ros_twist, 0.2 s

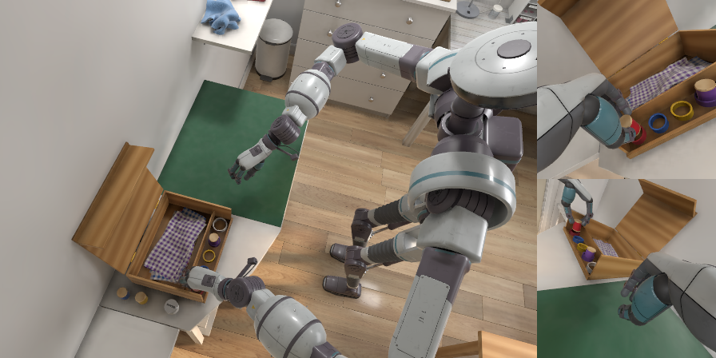R 633 75 89, 20 22 -96, 68 67 29, 17, tips 22 39 153, 30 77 155, 5 76 155. L 642 496 76, 23 0 -97, -97 -4 -23, 26, tips 22 -35 153, 30 -82 154, 6 -82 154. Base. Camera 440 741 1328, 7 -49 -87, -95 -29 9

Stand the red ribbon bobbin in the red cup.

right_twist: {linear: {x: 0.000, y: 0.000, z: 0.000}, angular: {x: 0.00, y: 0.00, z: 0.00}}
right_gripper: {position: 0.017}
right_thumb: {thumb_x: 0.000, thumb_y: 0.000, thumb_z: 0.000}
right_index: {index_x: 0.000, index_y: 0.000, index_z: 0.000}
right_middle: {middle_x: 0.000, middle_y: 0.000, middle_z: 0.000}
left_twist: {linear: {x: 0.006, y: 0.003, z: -0.012}, angular: {x: 0.00, y: 0.00, z: 0.00}}
left_gripper: {position: 0.011}
left_thumb: {thumb_x: 0.000, thumb_y: 0.000, thumb_z: 0.000}
left_index: {index_x: 0.000, index_y: 0.000, index_z: 0.000}
left_middle: {middle_x: 0.000, middle_y: 0.000, middle_z: 0.000}
cmd_vel: {linear: {x: 0.000, y: 0.000}, angular: {z: 0.00}}
